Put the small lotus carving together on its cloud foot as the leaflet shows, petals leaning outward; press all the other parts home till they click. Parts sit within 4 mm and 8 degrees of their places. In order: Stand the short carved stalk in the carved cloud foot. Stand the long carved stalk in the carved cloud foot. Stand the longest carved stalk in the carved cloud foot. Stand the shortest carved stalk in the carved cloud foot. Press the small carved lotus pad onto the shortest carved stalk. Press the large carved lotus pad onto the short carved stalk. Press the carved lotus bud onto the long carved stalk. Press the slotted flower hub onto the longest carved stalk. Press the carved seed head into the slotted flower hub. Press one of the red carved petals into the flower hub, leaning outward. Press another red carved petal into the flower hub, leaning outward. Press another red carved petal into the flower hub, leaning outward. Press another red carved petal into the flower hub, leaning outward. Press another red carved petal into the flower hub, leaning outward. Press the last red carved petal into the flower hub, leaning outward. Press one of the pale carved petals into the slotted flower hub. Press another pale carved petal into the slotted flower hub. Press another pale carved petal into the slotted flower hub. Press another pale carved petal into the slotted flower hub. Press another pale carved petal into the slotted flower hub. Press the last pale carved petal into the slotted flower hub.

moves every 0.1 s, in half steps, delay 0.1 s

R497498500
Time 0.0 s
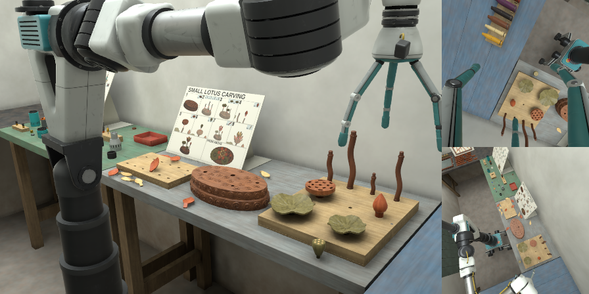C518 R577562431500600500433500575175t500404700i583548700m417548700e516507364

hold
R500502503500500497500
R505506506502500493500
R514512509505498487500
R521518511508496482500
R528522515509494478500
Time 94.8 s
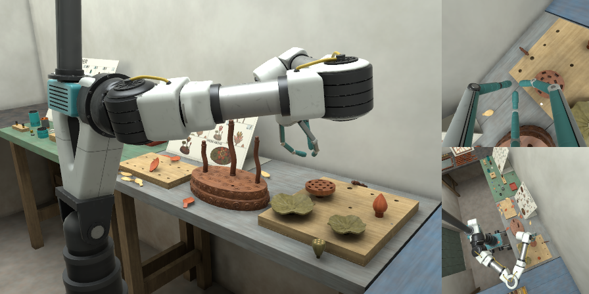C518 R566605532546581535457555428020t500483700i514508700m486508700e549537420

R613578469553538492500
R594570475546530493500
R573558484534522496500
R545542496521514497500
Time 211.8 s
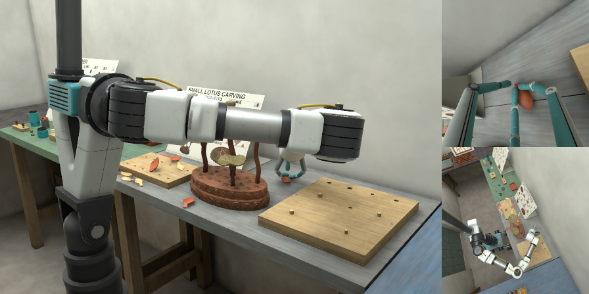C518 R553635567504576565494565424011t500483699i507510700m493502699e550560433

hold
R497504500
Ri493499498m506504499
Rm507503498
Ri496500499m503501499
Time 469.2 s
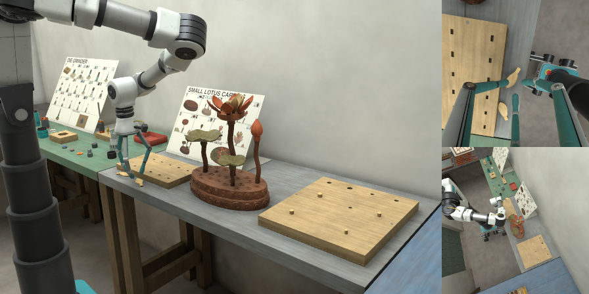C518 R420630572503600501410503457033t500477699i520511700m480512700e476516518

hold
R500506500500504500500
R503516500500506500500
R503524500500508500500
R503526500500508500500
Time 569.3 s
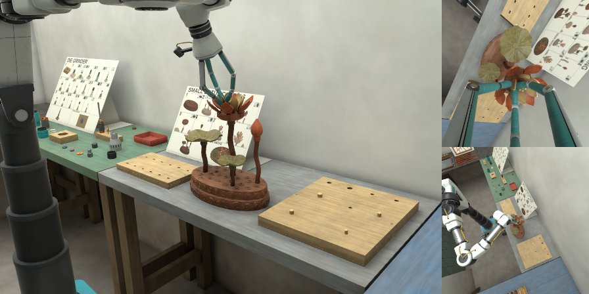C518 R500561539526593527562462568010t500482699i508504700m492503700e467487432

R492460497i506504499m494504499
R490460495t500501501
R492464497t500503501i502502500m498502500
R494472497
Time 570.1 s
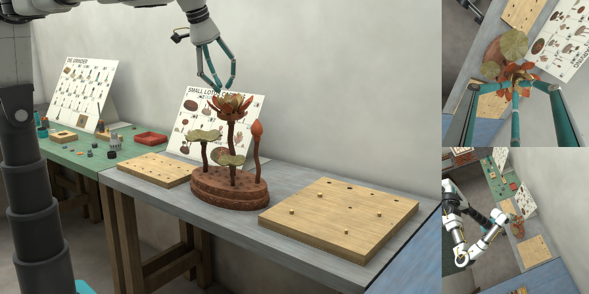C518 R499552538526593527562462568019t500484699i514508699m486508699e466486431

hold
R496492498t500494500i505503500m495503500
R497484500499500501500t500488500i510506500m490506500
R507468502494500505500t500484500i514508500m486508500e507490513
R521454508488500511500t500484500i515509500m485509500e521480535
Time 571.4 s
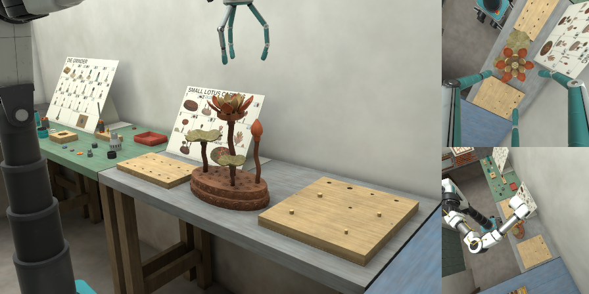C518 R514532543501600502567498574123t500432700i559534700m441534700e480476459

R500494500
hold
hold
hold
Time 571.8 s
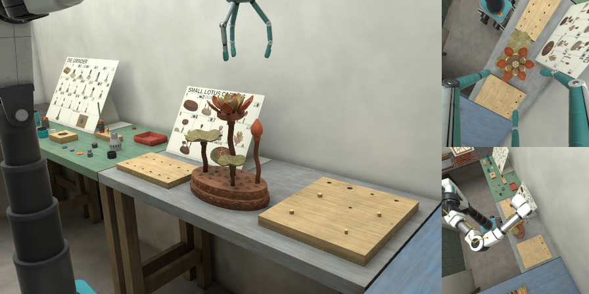C518 R515531543500600500567500574128t500430700i561535700m439535700e481475462

hold
hold
hold
hold
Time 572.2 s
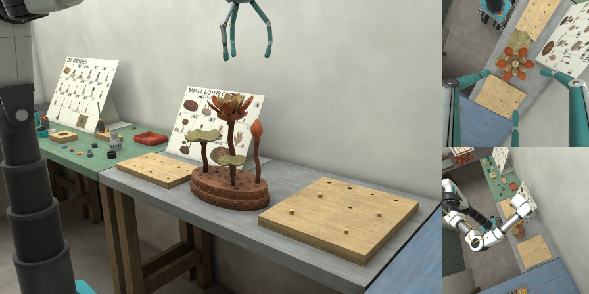C518 R515531543500600500567500574128t500430700i561535700m439535700e481475463

hold
hold
hold
hold
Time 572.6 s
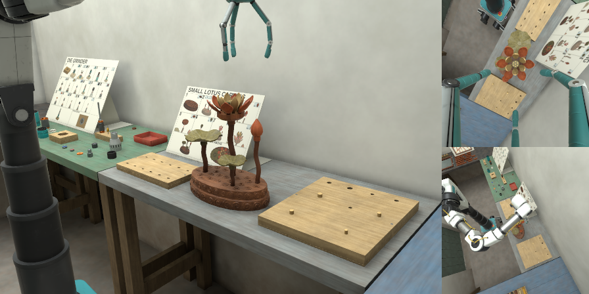C518 R515531543500600500567500574128t500430700i561535700m439535700e481475463

done
